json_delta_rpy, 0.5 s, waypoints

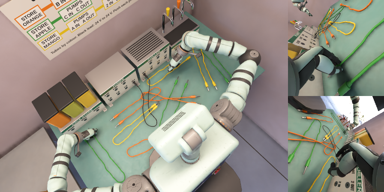R 445 -304 147, 12 1 -99, 1 100 1, 13, tips 15 22 91, 14 57 92, 5 37 62. L 488 289 13, 9 -1 -100, -1 100 -2, 10, tips 13 -26 105, 18 -47 106, 3 -51 106. Base. Camera 54 115 1104, 36 -17 -92, -64 -76 -10

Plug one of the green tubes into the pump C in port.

{"right": {"position": {"x": 0.1, "y": 0.5, "z": 0.2}, "thumb": {"thumb_x": -0.3, "thumb_y": -0.1, "thumb_z": 0.1}, "index": {"index_x": 0.0, "index_y": 0.6, "index_z": 0.1}, "middle": {"middle_x": 0.0, "middle_y": 0.0, "middle_z": 0.1}}, "left": {"position": {"x": -0.1, "y": 0.8, "z": -1.4}, "grip": 0.00, "thumb": {"thumb_x": 1.5, "thumb_y": -16.1, "thumb_z": -4.8}, "index": {"index_x": -0.5, "index_y": 9.6, "index_z": -4.0}, "middle": {"middle_x": 0.8, "middle_y": 6.0, "middle_z": -1.6}}, "base": {"forward": 0.0, "left": 0.1, "turn_left": 0.0}}
